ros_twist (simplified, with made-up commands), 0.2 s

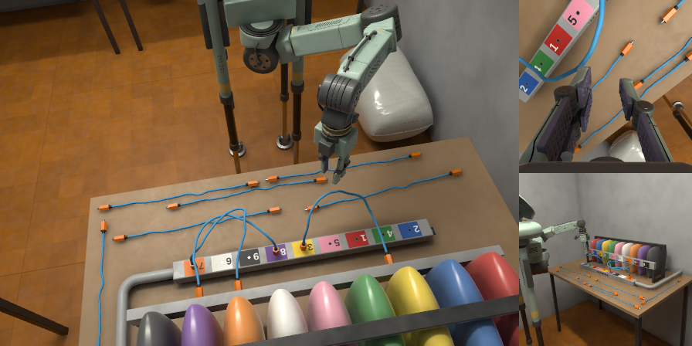R 692 97 233, 11 0 -99, -73 -67 -9, 30. Base. Camera 1200 -120 1078, -53 4 -85, 16 99 -5

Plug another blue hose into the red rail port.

twist: {linear: {x: -0.173, y: -0.072, z: -0.124}, angular: {x: -0.09, y: 0.08, z: -0.95}}
gripper: {position: 0.030}
cmd_vel: {linear: {x: 0.000, y: 0.000}, angular: {z: 0.00}}
